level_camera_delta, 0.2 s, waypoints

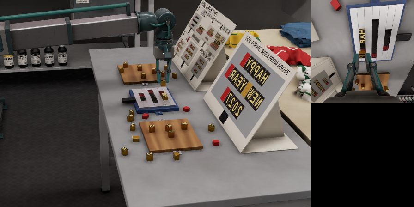R 41 729 1818, 0 100 0, -99 0 -17, 17. Base. Camera 808, 1 42 91, 100 -2 0

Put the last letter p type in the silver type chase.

R498525489500497499490 B500500500
